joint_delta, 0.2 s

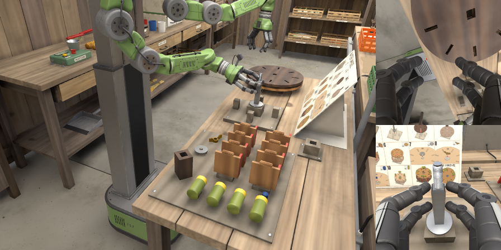R joints -60 -16 40 64 89 72 -27, 497 111 946, 95 -1 -31, -1 -100 0, 22, tips 18 -19 146, 18 19 146, -18 19 147, -18 -18 146. L joints 42 -8 78 40 115 158 -130, 400 465 1005, -5 -13 -99, 94 -34 0, 49, tips 18 33 147, 18 -33 147, -18 -33 147, -18 32 147. Torso joints 791. Base. Camera 715 -1016 1414, -37 77 -52, 90 44 1

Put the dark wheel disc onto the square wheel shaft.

R500500500500500500500513t500494500i500506500m500506500r500494500 L500499501500500500500501t500500500i500501500m500501500r500499500 B500500500
